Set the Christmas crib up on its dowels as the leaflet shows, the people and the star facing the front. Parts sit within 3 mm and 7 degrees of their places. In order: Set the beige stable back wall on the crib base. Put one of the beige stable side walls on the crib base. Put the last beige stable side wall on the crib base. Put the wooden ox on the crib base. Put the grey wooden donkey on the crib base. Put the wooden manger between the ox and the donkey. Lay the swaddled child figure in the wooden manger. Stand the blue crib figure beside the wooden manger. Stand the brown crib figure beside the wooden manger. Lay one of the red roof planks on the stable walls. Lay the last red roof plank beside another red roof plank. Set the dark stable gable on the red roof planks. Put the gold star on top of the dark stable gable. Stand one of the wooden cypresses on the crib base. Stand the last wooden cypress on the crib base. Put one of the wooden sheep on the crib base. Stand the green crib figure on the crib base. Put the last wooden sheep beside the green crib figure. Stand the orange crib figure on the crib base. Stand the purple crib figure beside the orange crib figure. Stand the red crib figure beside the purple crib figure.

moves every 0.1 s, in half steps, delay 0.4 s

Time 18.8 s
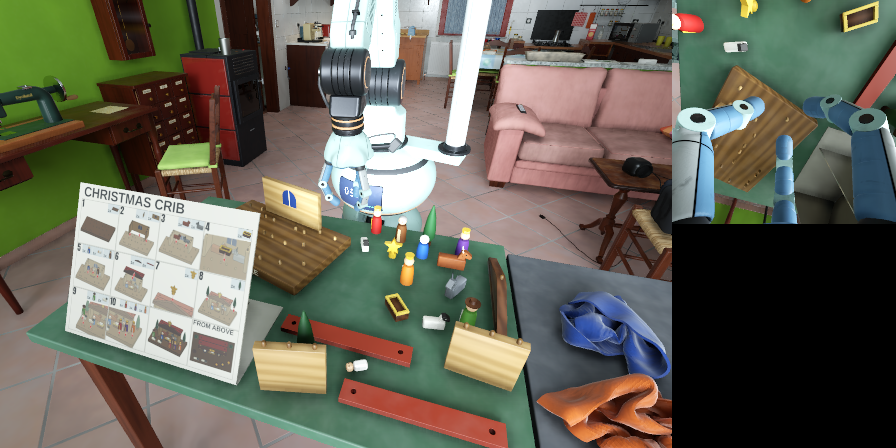C533 R510587408505600506453508412042t500471647i525514646m475515647e518461462

R585516391497496497500
R582518394497496495500
R582520394497496495500
R582524394497496497500
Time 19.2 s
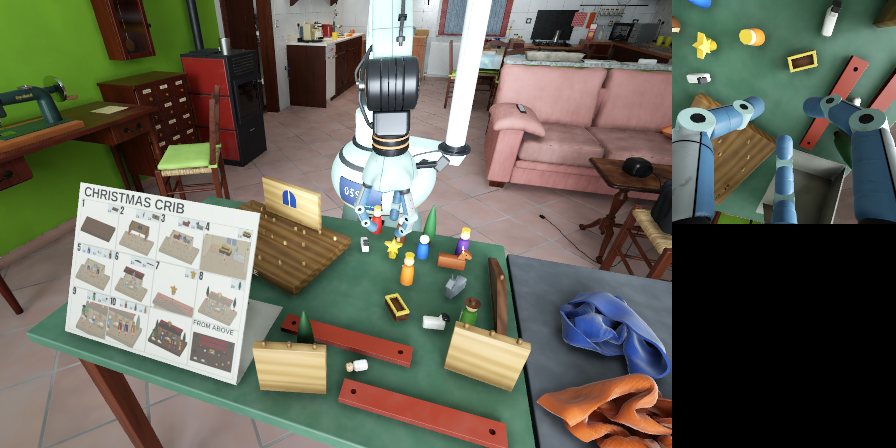C533 R527588385508600505456508410042t500471647i525514646m475515647e524469447

R580530400
R572540414497498497500
R556548430
R532552457
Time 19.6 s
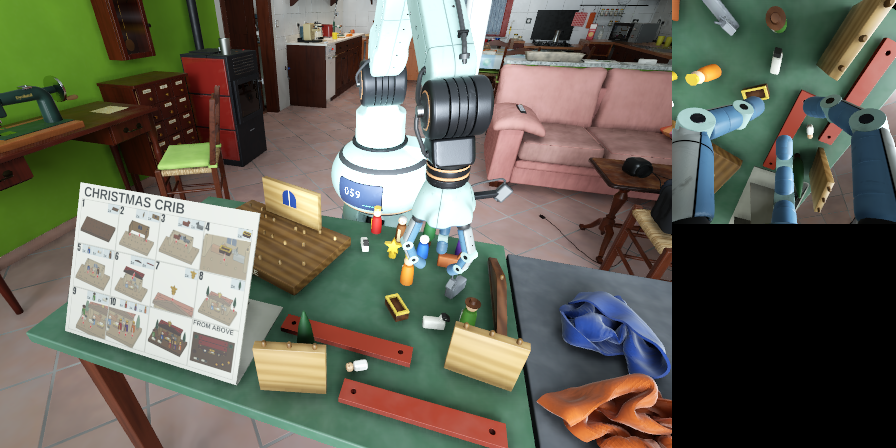C533 R546591362510599504459508409042t500471647i525514646m475515647e532482432

R516552480
R506534492
hold
hold
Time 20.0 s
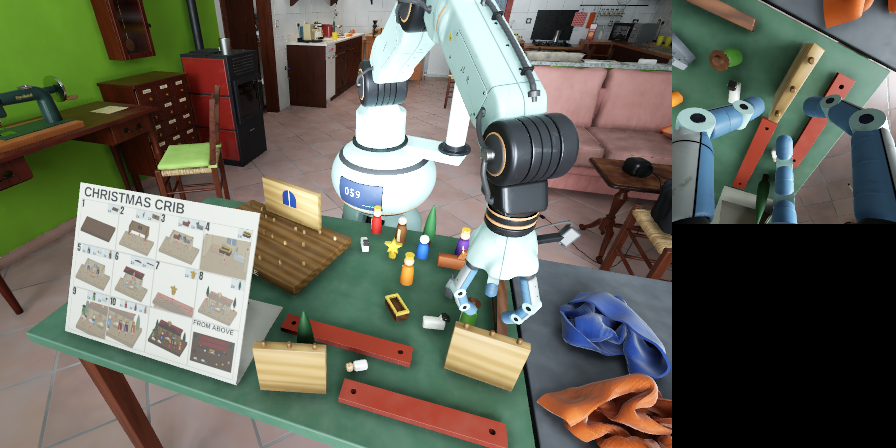C533 R561598344510599504461508408042t500471647i525514646m475515647e540500419

hold
R499522502498498499500
R499544504
R499556504
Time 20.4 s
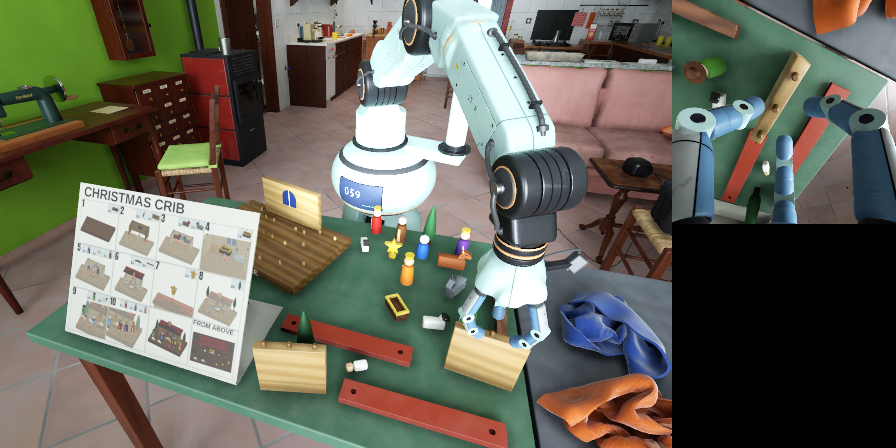C533 R563605341511599503461507408042t500471647i525514646m475515647e541506416

R500554503
R499548502
R499540502
R500520500
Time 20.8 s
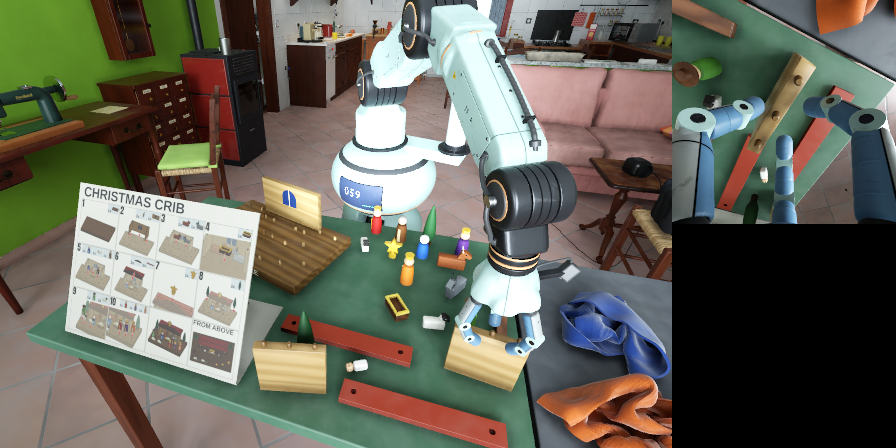C533 R563611341511599503462507408042t500471647i525514646m475515647e541508415

hold
R500500500
Rt500505500i496498500m505497500
hold
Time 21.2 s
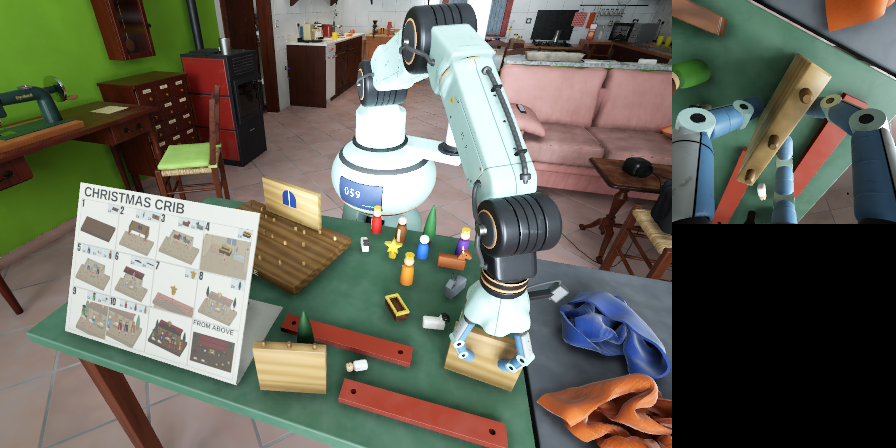C533 R563620342511599503462507408042t500471647i525514646m475515647e542513413

Rt500505500
Rt500505500i496498500m505497500
Rt500505500i496498500m505497500
Rt500505500i496498500m505497500
Rt500505500i496498500m505497500
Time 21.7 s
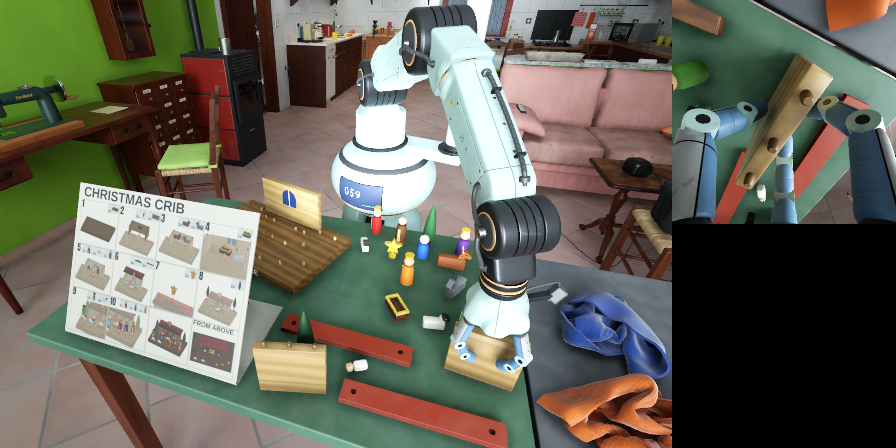C533 R563621341511599503462507408034t500475647i522513646m479513647e542514413

Rt500501500i496498501m501499500
Ri496497500
Ri496497500
Rt500500499i495496499
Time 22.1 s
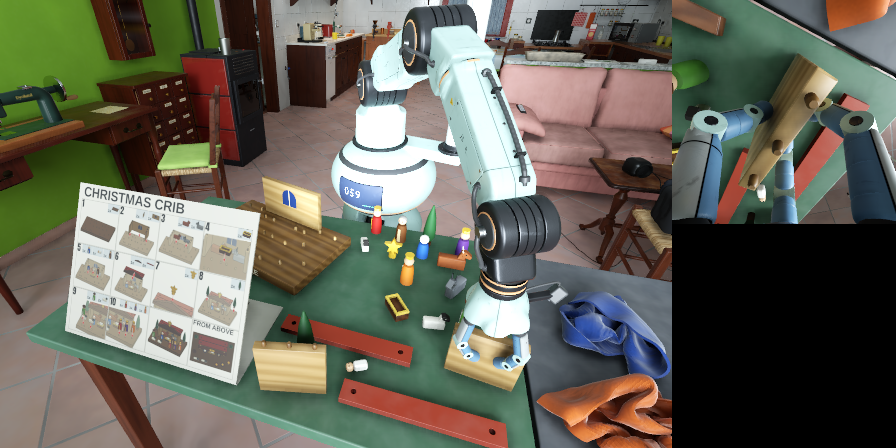C533 R563621341511599503462507408024t500480647i518511646m484510647e542514413

Ri495496499
Ri495496499
Rt500502499i499498499m502499499
Rt500507498i495496497m507496497
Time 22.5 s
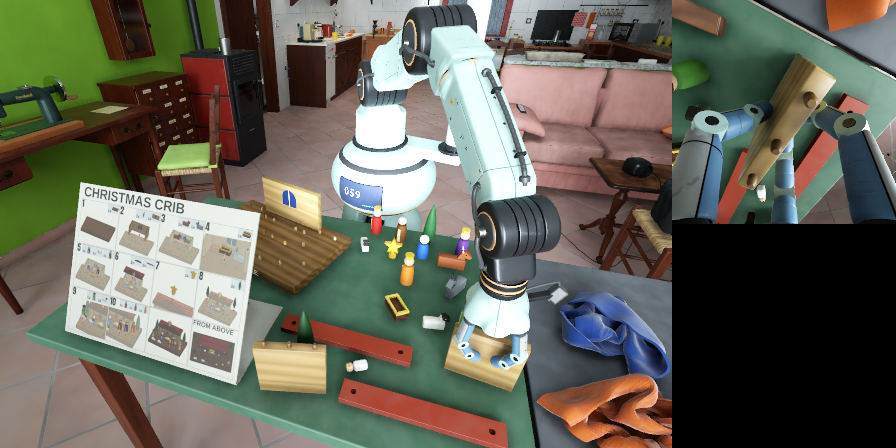C533 R563621341511599503462507408021t500479647i514509647m484510647e542514413

Rt500511496i491493494m512493494
Rt500513494i488492492m513492493
Ri490491493m508492495
Rt500513494i494491495m503493497
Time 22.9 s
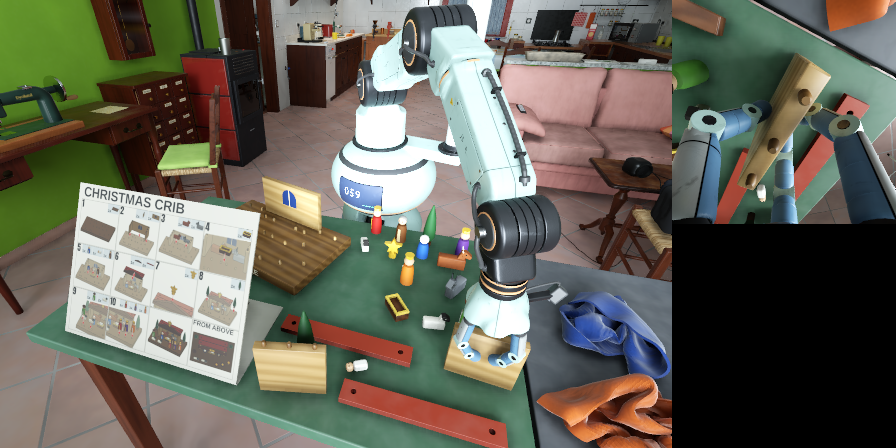C533 R563621341511599503462507408019t500478647i511507647m485509647e542514413

Rt500512495i495490496
Ri492492494m507493495
hold
hold
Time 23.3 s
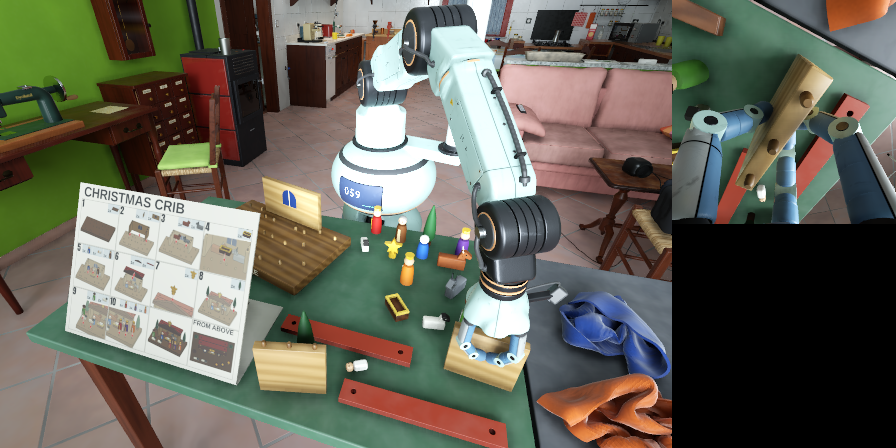C533 R563621341511599503462507408010t500480646i506507644m493507644e542514413

R500480500
R497460503499496502500
R488446518499488502500
R474442536500480500500
R455446559500470500500
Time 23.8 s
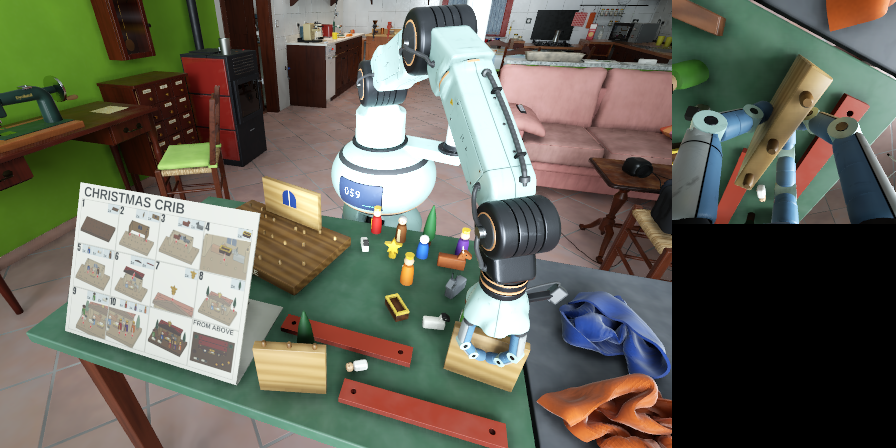C533 R563621341511599503462507408010t500480647i506507644m493507644e542514413

R439454579500460503500
R428464593500450503500
R423470600500442503500
R419476601500436503500
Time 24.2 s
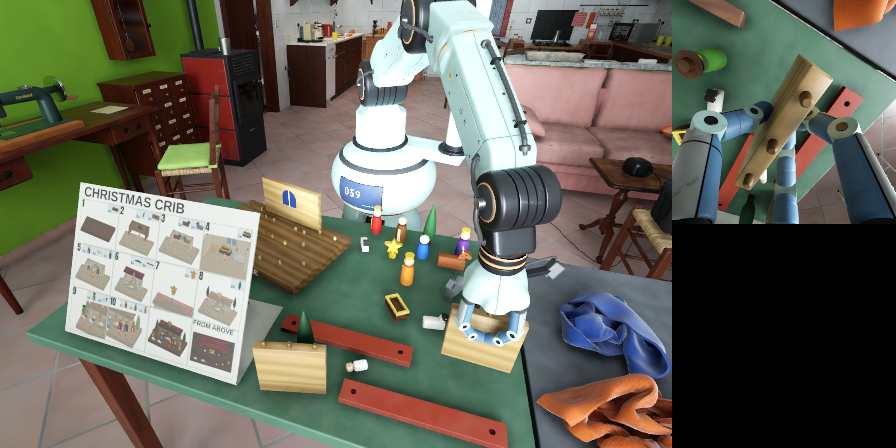C533 R560611345510599503470506405010t500480647i506507644m493507644e540504417

R419480601502432501500
R416482602503432503500
R417484597504436501500
R413484599504438501500
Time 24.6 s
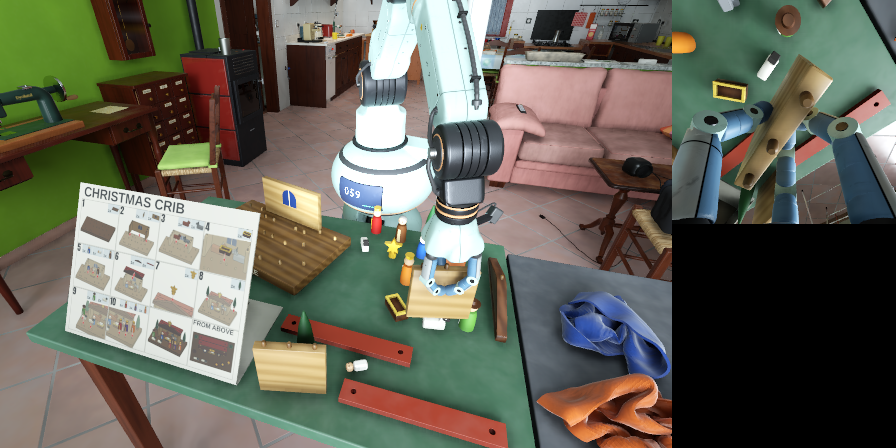C533 R546603364507600505504504400010t500480647i506507644m493507644e532486428

R411486598504440501500
R414490598504448501500
R416496599504458501500
R416500602503472500500
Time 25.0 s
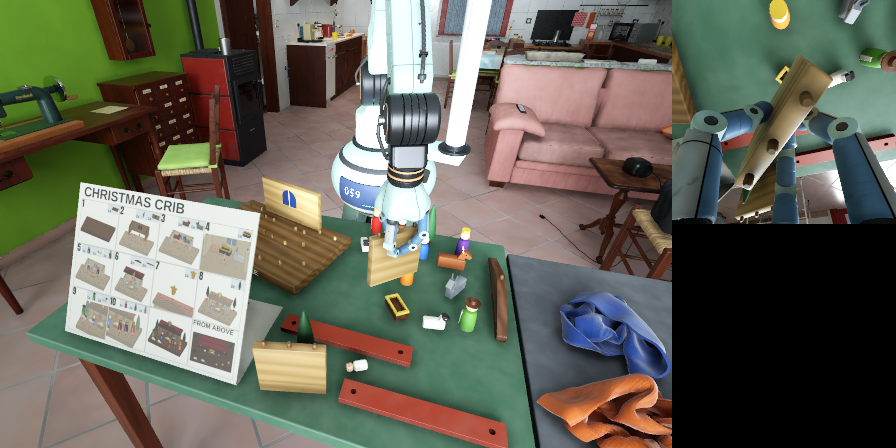C533 R528599386503600508551505414010t500480647i506507644m493507644e525473441

R419504601503486500500
R422512597
R427520591
R443532575
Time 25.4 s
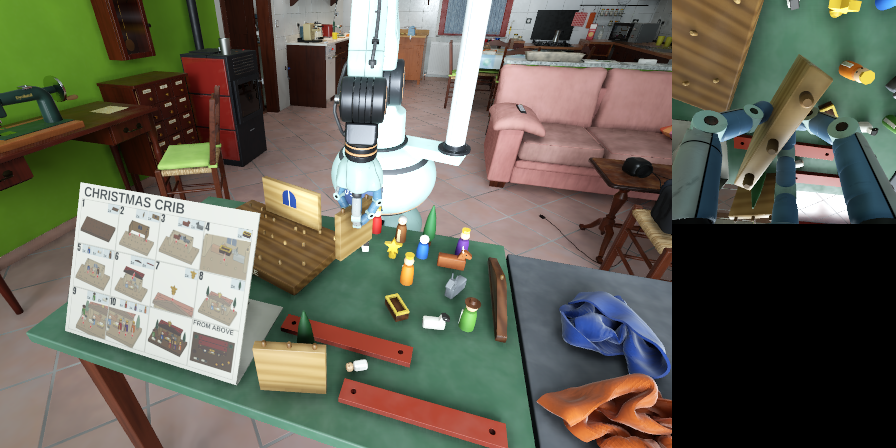C533 R509597407500600510580506440010t500480647i506507644m493507644e518466453

R460540553
R477544528
R491542508
R499526502i493491495
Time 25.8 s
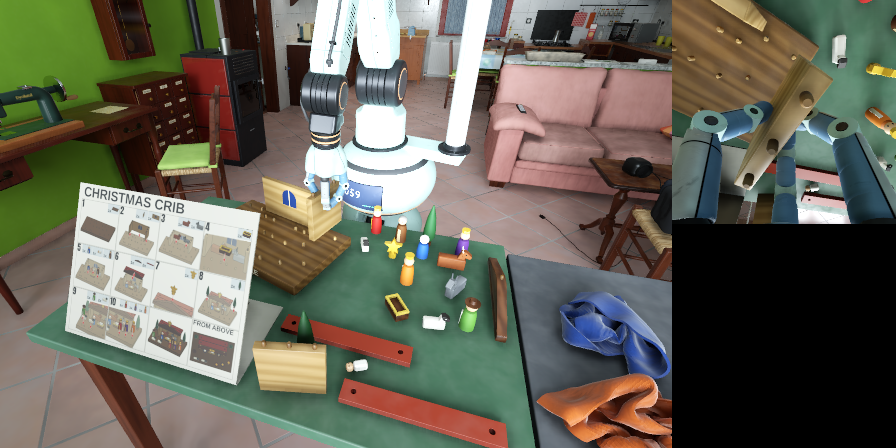C533 R492599428500599510583506445010t500480647i506507644m493507644e511462462

R500508500
hold
hold
R496500502
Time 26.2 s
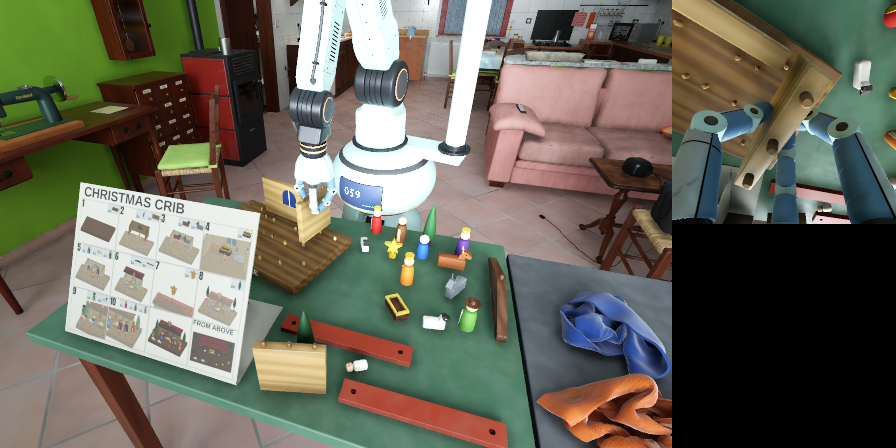C533 R487608436500599511583506445010t500480647i506507644m493507644e504466458

R493502502500500503500
R492502504
R492502504502500501500
R495504503502500501500
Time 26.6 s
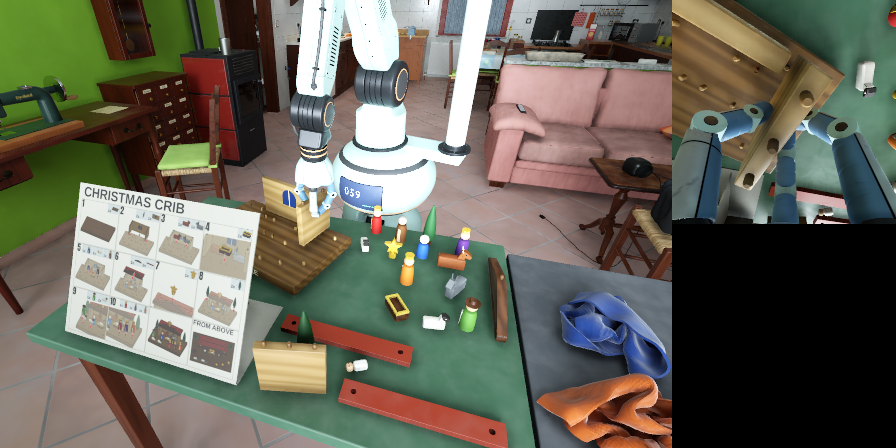C533 R487609436499599511583507445010t500480647i505507644m493507644e504467457

R499508502
R500508500
R500508500
R500508500
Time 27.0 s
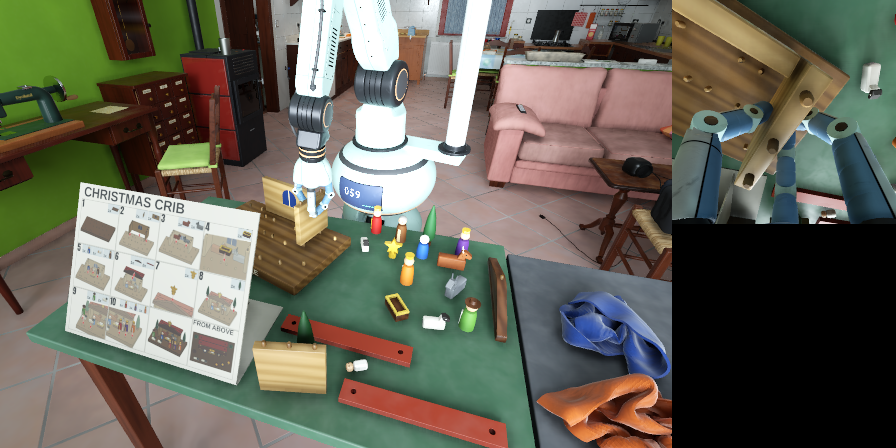C533 R485610436498599511583508445010t500480647i505507644m493507644e503467457

R500508500
R500508500
R500508500
hold
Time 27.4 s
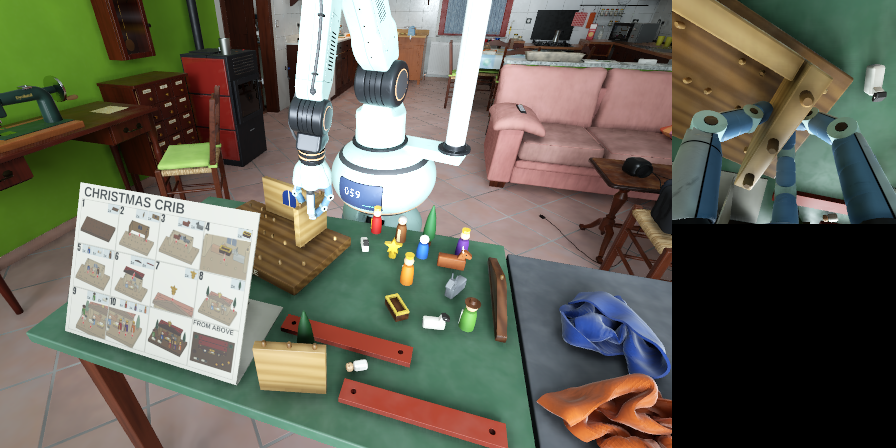C533 R485612436498599512583509445010t500480647i505507644m493507644e502468455

hold
hold
Rt500506498i497495498m503496498
Rt500499500i499500500m501500500
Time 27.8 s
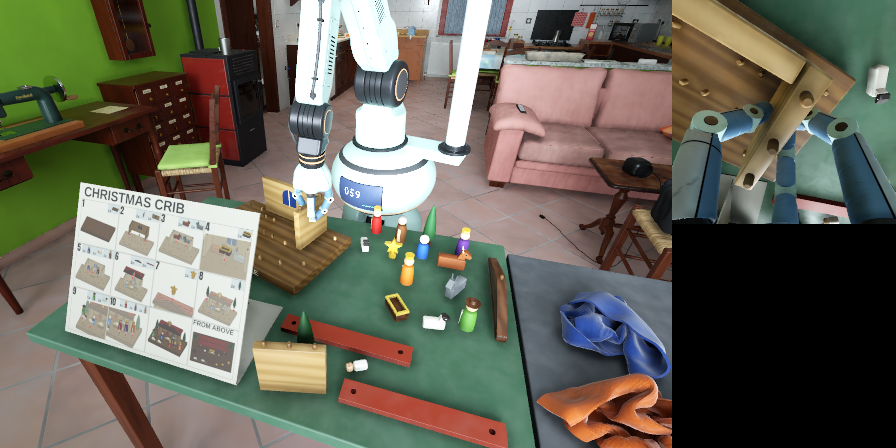C533 R485614436498599512583509445010t500480647i505507644m493507644e501470454

Rt500498500i502501500m498501500
Rt500496500i504502500m496502500
Rt500491500i514507501m488506501
Rt500491499i516507501m487506502
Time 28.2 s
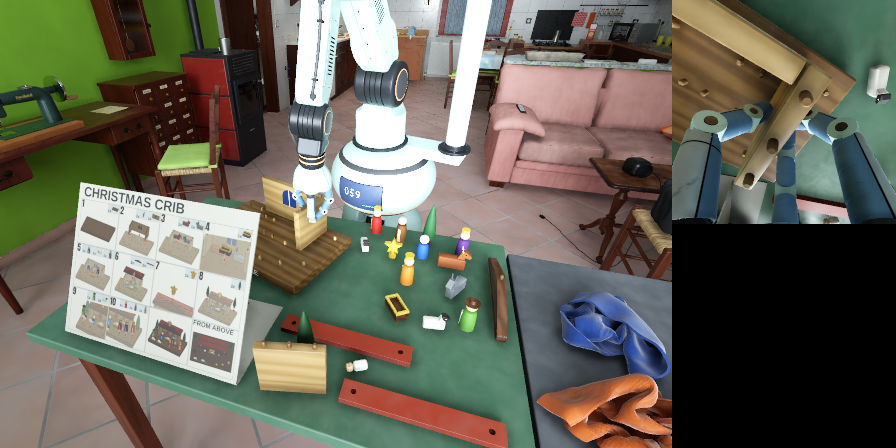C533 R485614436498599512583509445011t500479647i506507645m493507644e501470454

Rt500498499i513505501m489504502
Ri507502501m493502502
Rm496501501
hold
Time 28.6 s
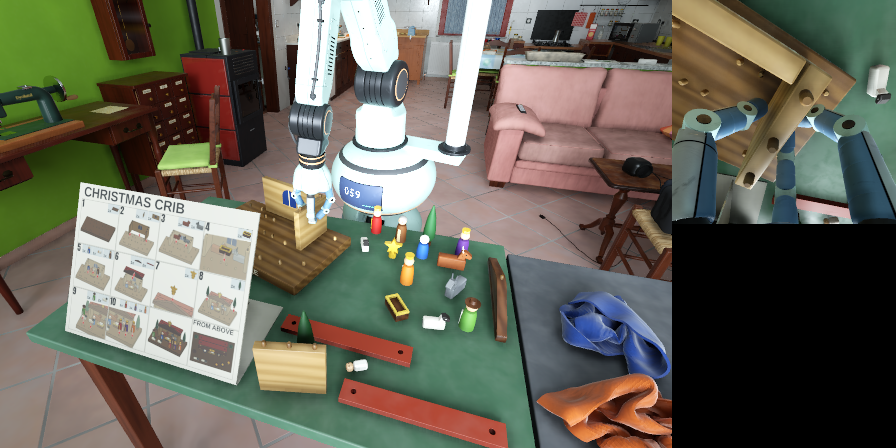C533 R485614436497599512583509445031t500470647i517512645m483512645e501469454

Ri501500500
hold
hold
R500478500t500499500i502500500m499500500
R500452500
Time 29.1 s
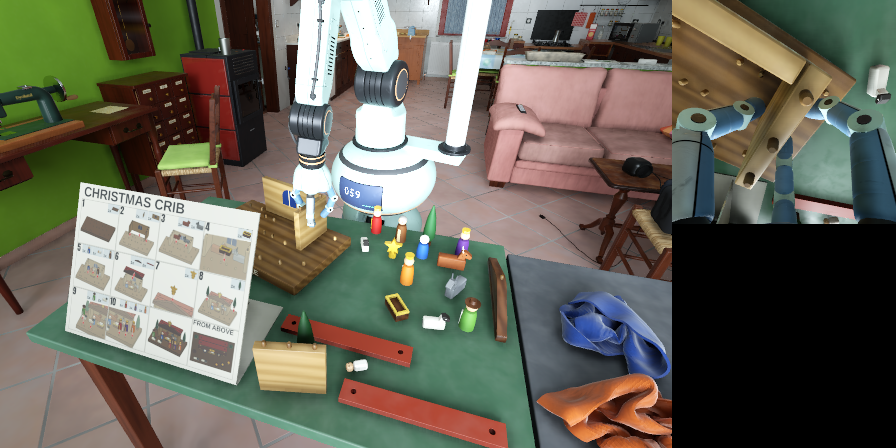C533 R485614436497599512583509445039t500472646i523514646m476514647e501469454

R500430500499508502500
R499412494499520502500
R492402475497548503500
R488402454495576506500
R484412433495594506500
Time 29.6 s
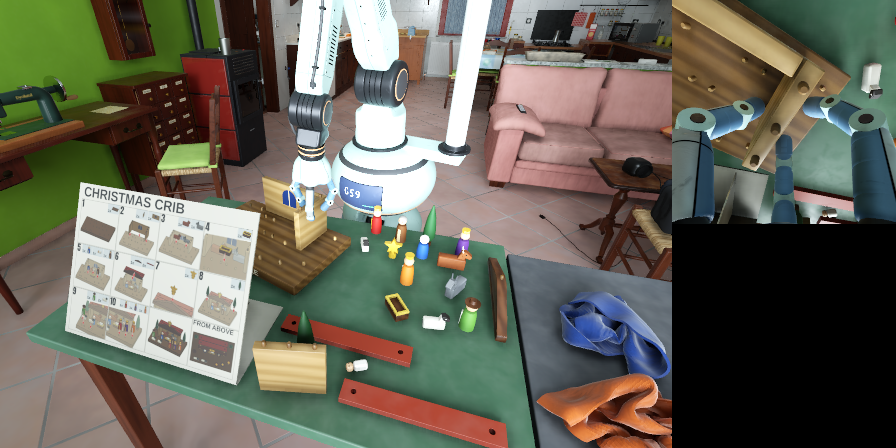C533 R485607436497599512583509444041t500471646i525514646m476514647e504466458

R486432422495600506500
R488454413495604506500
R494472411496604505500
R500490413496602505500
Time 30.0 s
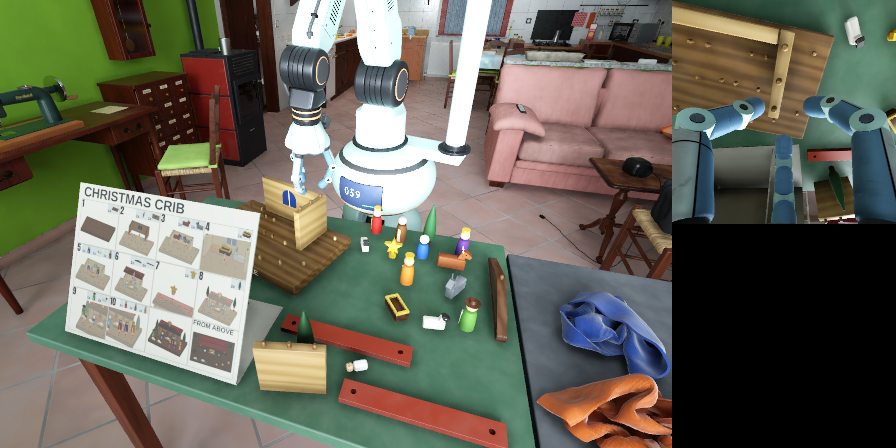C533 R483586430498600509553509415042t500471646i525514646m475514647e512458472

R503502416496602505500
R507512421495602503500
R507516421496604502500
R508520422497602500500
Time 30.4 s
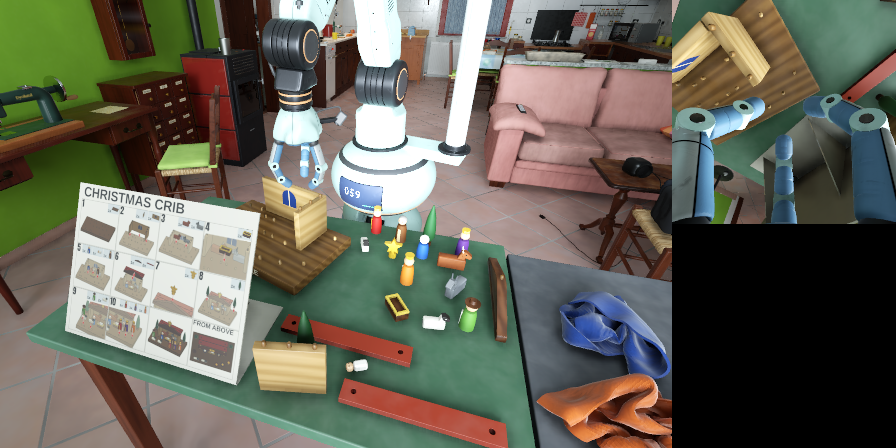C533 R482577409501600506469506405042t500471646i525514646m475514647e511460466

R506522423497602500500
R504524421497604500500
R503522423497602500500
R501522422498602499500
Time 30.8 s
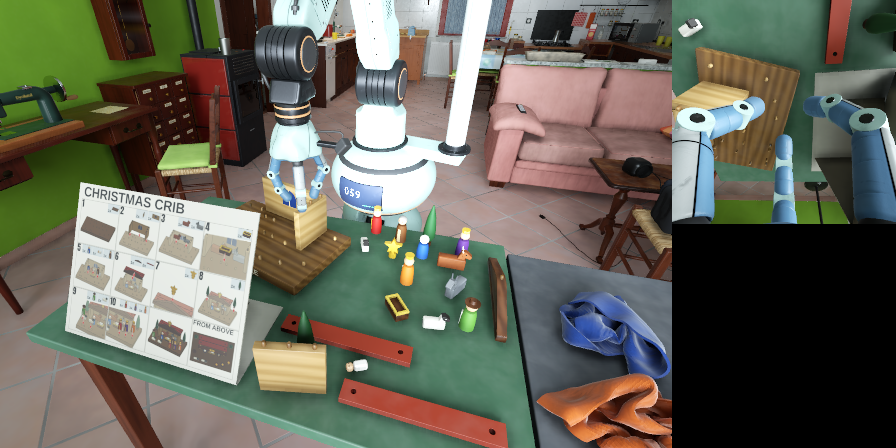C533 R483579394503600504417504445042t500471646i525514646m475514647e509465457

R501522416498604496500
R500524413498604496500
R497526411500604497500
R495532407501604496500
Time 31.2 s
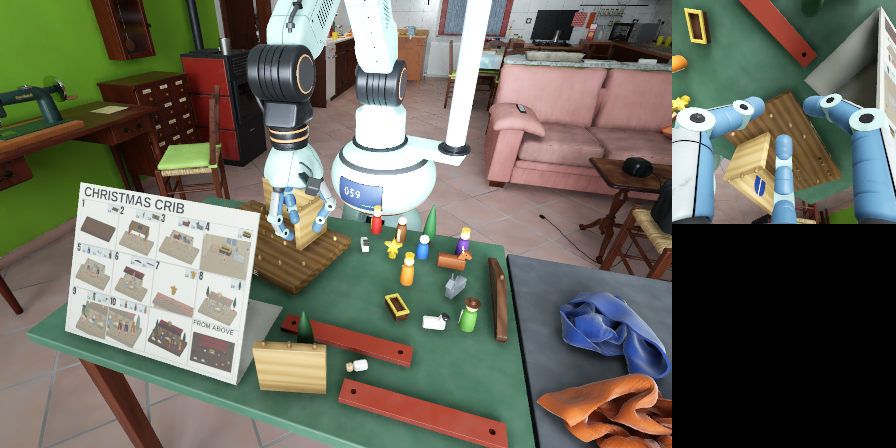C533 R484584377504600500402504518042t500471646i525514646m475514647e507473446

R495538401501600493500
R494548411501586493500
R496556425501574496500
R496554453500550497500
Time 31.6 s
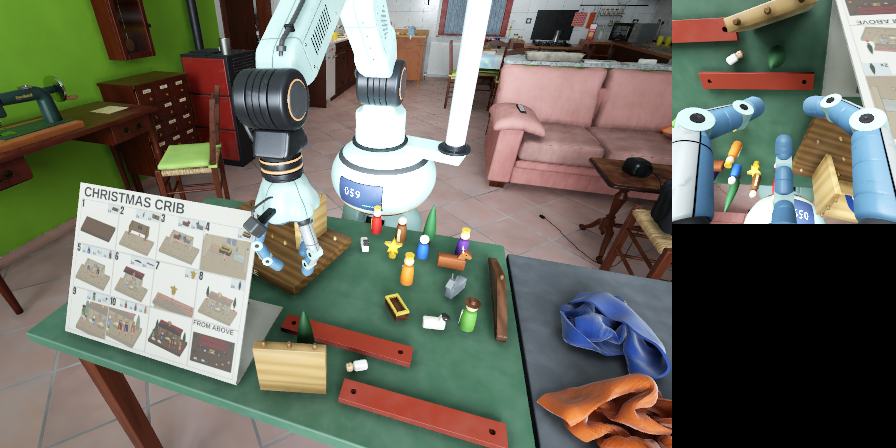C533 R484589358506600497443507582042t500471646i525514646m475514647e505484434

R496548479498528499500
R498530493498512499500
R500512500
hold
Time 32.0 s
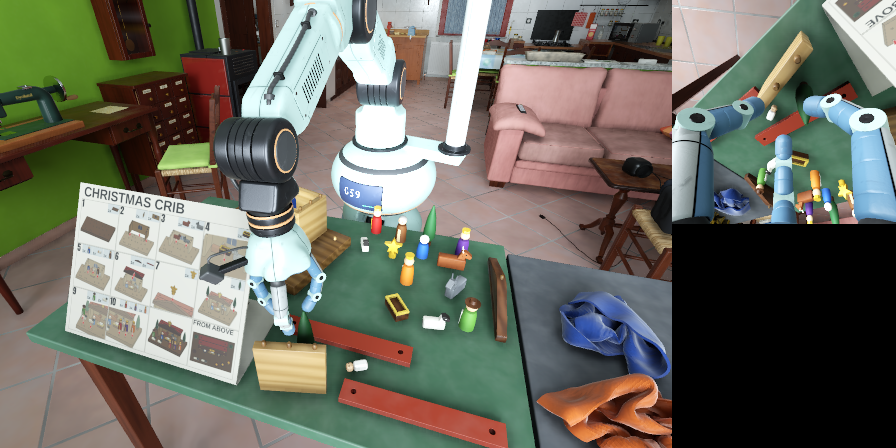C533 R483600340508599494499506600042t500471646i525514646m475514647e503503421

hold
R498520499499498502500
R497542497
R498554499
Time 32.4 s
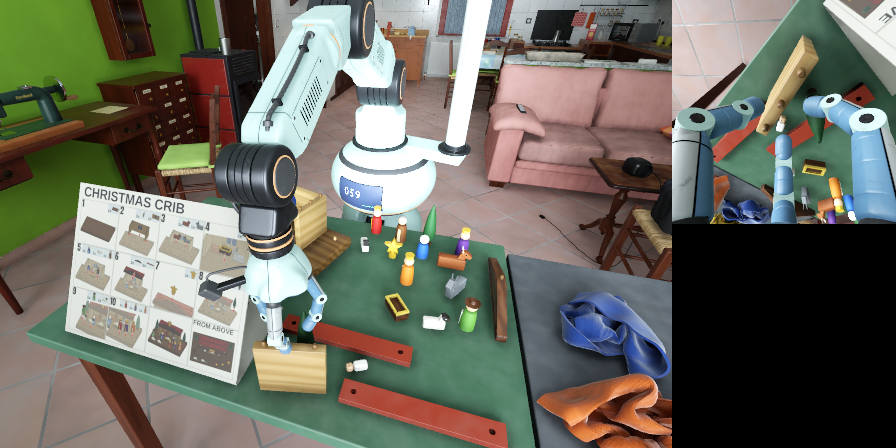C533 R483605338509599493508506600042t500471646i525514646m475514647e502509419

R498554499
R500548500
R500536500
R500522500
